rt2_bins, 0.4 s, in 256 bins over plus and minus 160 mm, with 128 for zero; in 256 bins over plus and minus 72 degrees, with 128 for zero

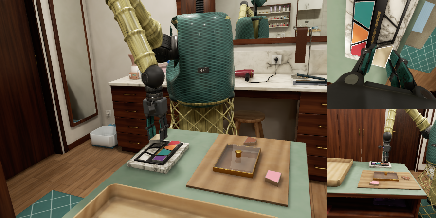R 590 -215 63, 0 0 -100, -36 -93 0, 38. Base. Camera 1571 -104 464, -95 -8 -29, -6 100 -7

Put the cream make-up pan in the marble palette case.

0 128 129 127 128 128 128 203 128 128 128
